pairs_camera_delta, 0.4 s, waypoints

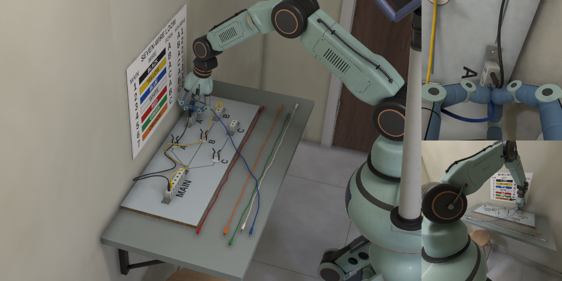R -61 -104 2103, -22 73 65, -80 -51 31, 3, tips 0 -9 131, 7 4 132, -7 8 133. Base. Camera 1254, 2 -79 -61

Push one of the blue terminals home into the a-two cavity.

position x=+0 y=+1 z=+6 rotation rx=-0.2 ry=+0.0 rz=+0.0 grip=+4 thumb thumb_x=+0 thumb_y=+15 thumb_z=-11 index index_x=-18 index_y=-11 index_z=-18 middle middle_x=+19 middle_y=-16 middle_z=-21 | base forward=+0 left=+0 turn_left=+0.0
